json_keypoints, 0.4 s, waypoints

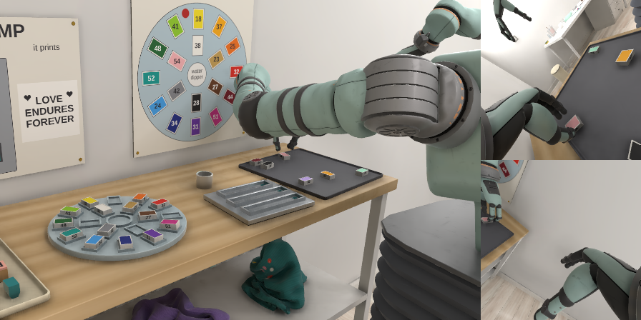R 506 -269 1009, 0 0 -100, 100 0 0, 81, tips 13 -10 103, 18 89 104, 3 90 105. L 615 16 840, 0 -4 -100, 12 99 -4, 26, tips 12 -20 105, 17 -58 106, 3 -59 105. Base. Camera -345 805 1199, 79 -53 -31, -55 -84 5
{"right": {"points": [506.2, -269.6, 1129.1, 455.6, -269.2, 1009.2, 556.2, -269.2, 1008.9], "thumb": [12.6, -10.3, 103.3], "index": [17.8, 89.0, 104.3], "middle": [3.4, 89.6, 105.3]}, "left": {"points": [615.4, 20.6, 959.6, 617.9, 38.3, 838.8, 612.6, -7.2, 840.7], "thumb": [12.3, -20.0, 104.7], "index": [17.4, -58.5, 105.7], "middle": [3.2, -58.6, 105.2]}, "base": [0.0, 0.0, 0.000]}

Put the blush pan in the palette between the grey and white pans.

{"left": {"points": [615.0, 22.3, 944.7, 617.5, 40.1, 823.8, 612.2, -5.7, 825.7], "thumb": [12.4, -19.9, 104.7], "index": [17.4, -58.4, 105.7], "middle": [3.3, -58.6, 105.5]}, "base": [0.1, 0.0, 0.000]}
